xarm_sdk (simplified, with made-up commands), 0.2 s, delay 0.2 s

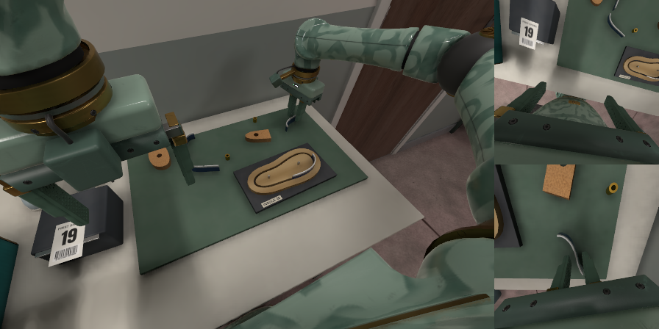R 557 -390 40, 0 1 -100, 98 20 0, 22. L 323 28 242, 0 0 -100, 0 -100 0, 110. Camera 156 -33 453, 55 -27 -79, -44 -90 0
right.set_servo_cartesian([557.3, -389.6, 39.6, 179.7, -0.3, 101.8])
right.set_gripper_position(168)
left.set_servo_cartesian([323.1, 27.7, 242.0, -180.0, 0.1, 0.0])
left.set_gripper_position(850)

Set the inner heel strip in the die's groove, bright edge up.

right.set_servo_cartesian([558.0, -389.7, 35.6, 179.7, -0.3, 101.7])
left.set_servo_cartesian([323.2, 27.9, 242.0, -180.0, 0.0, 0.0])
